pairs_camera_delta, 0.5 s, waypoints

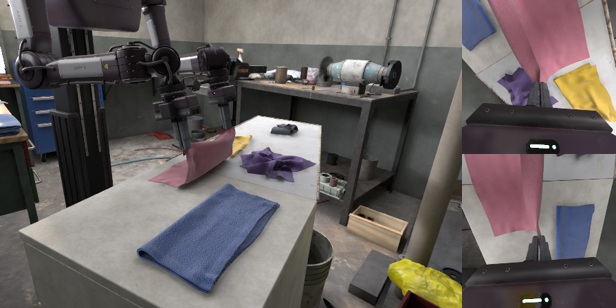R -119 -23 740, 18 96 23, 87 -4 -50, 3. L -12 -93 926, 18 96 22, -47 -11 87, 2. Base. Camera 1160, 4 -94 -34

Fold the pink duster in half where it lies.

R: position x=+6 y=+10 z=-1 rotation rx=+0.0 ry=+0.0 rz=+0.2 grip=+1 | L: position x=+7 y=+9 z=+0 rotation rx=-0.1 ry=-0.1 rz=+0.1 grip=+1 | base forward=+0 left=+0 turn_left=+0.0
